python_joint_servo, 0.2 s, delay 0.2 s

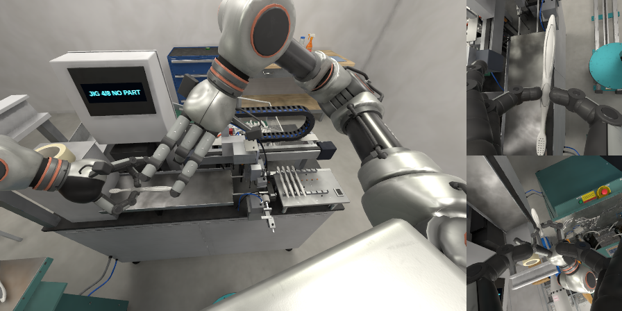R joints 90 32 -58 118 -75 84 121, 371 -16 1316, 3 57 -82, -86 44 27, 26, tips 0 -23 129, 23 101 131, 0 21 130, -23 101 131. L joints 104 61 -104 124 -69 49 -149, 426 123 1180, 10 -62 -78, -89 29 -35, 7, tips 0 15 129, 23 -78 146, 0 -10 131, -23 -85 143. Torso joints 811. Base. Head -20 46. Camera 126 -27 1542, 66 -24 -72, -34 -94 0
right.servo_j([1.571, 0.556, -1.005, 2.058, -1.313, 1.463, 2.116])
right.gripper.move(0.026)
right.move_thumb(0.000, -0.023, 0.129)
right.move_index(0.023, 0.101, 0.131)
right.move_middle(0.000, 0.021, 0.130)
right.move_ring(-0.023, 0.101, 0.131)
left.servo_j([1.814, 1.065, -1.811, 2.158, -1.213, 0.855, -2.603])
left.gripper.move(0.007)
left.move_thumb(0.000, 0.015, 0.129)
left.move_index(0.023, -0.078, 0.146)
left.move_middle(0.000, -0.010, 0.131)
left.move_ring(-0.023, -0.085, 0.143)
torso.move(0.811)
base.move(0.000, 0.000, 0.000)
head.move(-0.349, 0.798)

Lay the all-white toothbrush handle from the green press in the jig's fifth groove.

right.servo_j([1.645, 0.320, -1.191, 1.915, -1.480, 1.544, 2.023])
right.move_index(0.023, 0.103, 0.128)
right.move_ring(-0.023, 0.103, 0.128)
left.servo_j([1.814, 1.067, -1.810, 2.160, -1.214, 0.854, -2.603])
left.gripper.move(0.000)
left.move_thumb(0.000, 0.009, 0.126)
left.move_middle(0.000, 0.001, 0.124)
left.move_ring(-0.023, -0.089, 0.140)
